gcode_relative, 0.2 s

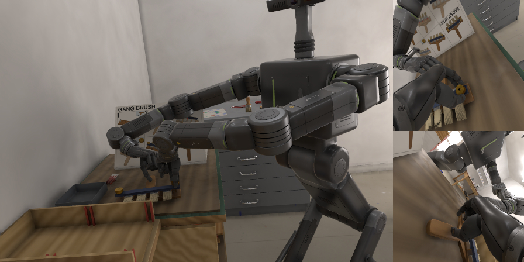R 464 -311 45, 1 47 -88, -72 61 32, 19, tips 14 23 124, 15 71 125, 6 43 74, -10 40 66, -22 39 60. L 442 -186 60, 0 0 -100, 34 94 0, 23, tips 13 -28 125, 24 -65 126, 7 -66 125, -10 -43 55, -22 -42 51. Base. Camera 822 660 473, -48 -84 -25, -85 52 -10

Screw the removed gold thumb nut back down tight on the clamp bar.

T1 G91 G1 X-0.1 Y0.3 Z0.1 A0.0 B0.0 C0.0 S34.1
T2 G91 G1 X-0.8 Y0.9 Z0.9 A0.1 B-0.1 C16.2 S29.4
T2 M100 (thumb) 0.2 3.9 0.0
T2 M100 (index) 0.2 -4.9 0.0
T2 M100 (middle) 0.1 -4.9 0.3
T2 M100 (ring) 0.1 1.2 1.2
